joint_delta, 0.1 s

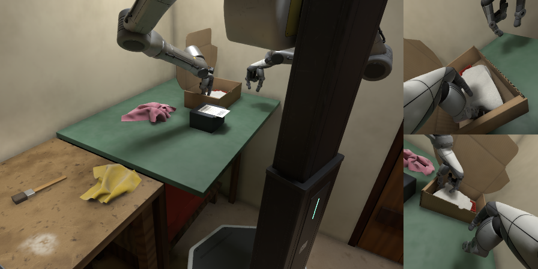R joints -29 34 -14 131 7 -59 28, 353 -361 912, 0 0 -100, 100 0 0, 17, tips 15 28 134, 17 74 136, 7 47 80, -11 43 71. L joints 61 9 -100 78 34 -31 43, 509 -204 862, 0 0 -100, -35 94 0, 15, tips 15 -29 134, 16 -73 136, 7 -47 80, -11 -43 71. Torso joints 914. Base. Camera -366 652 1350, 63 -60 -50, -68 -73 3

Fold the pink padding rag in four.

R500500500500500500500499t500500500i500500500m500500500r500500500 L504503502509501495502499t500500500i500500500m500500500r500500500
